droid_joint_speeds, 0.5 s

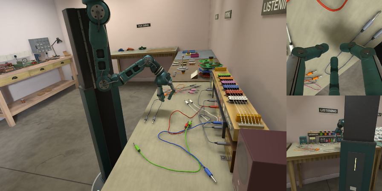R joints -61 -12 128 -12 -75 -160, 242 249 105, 2 7 -100, -76 -64 -6, 28, tips 0 -22 153, 20 11 153, -19 11 152. Torso joints 811. Base. Camera 901 -384 505, -75 54 -38, 61 78 -10

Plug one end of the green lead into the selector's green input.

[0.01, 0.01, -0.01, 0.01, 0.00, -0.01, 0.81, 0.000, 0.000, 0.000, 0.000, 0.000, 0.000, 0.000, 0.000, 0.000, 0.000, -0.090, 0.011, -0.512]
